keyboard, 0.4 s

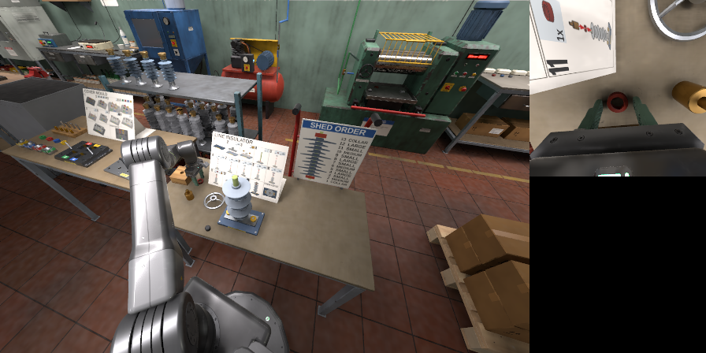R -382 746 716, 0 100 0, -26 0 -97, 55. Base. Head -62 45. Camera 764, 0 71 71, 100 0 0

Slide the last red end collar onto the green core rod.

> f3 x26
